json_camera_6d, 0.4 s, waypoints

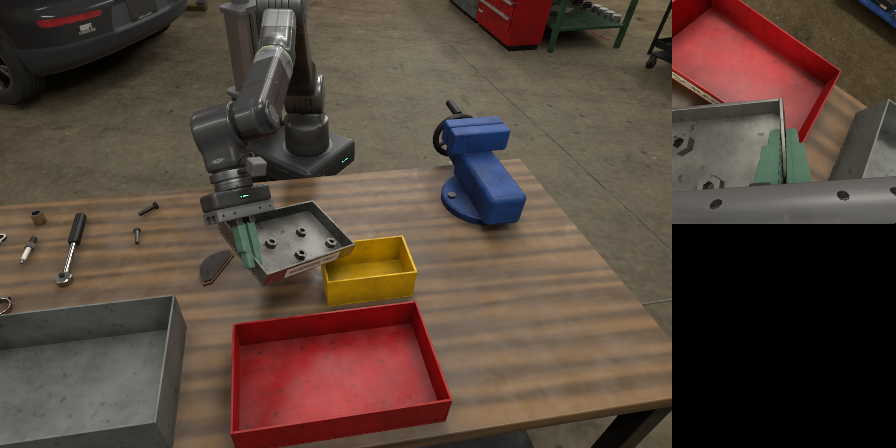R -142 61 763, 23 97 6, -69 20 -69, 4. Camera 738, 0 -75 -66
{"arm": {"position": [-0.142, 0.061, 0.763], "rotation": [0.687, -0.117, -0.717, -0.690, 0.203, -0.695], "gripper": 0.004}}

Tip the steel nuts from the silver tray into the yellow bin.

{"arm": {"position": [-0.115, 0.040, 0.733], "rotation": [0.816, -0.041, -0.576, -0.567, 0.128, -0.813], "gripper": 0.000}}
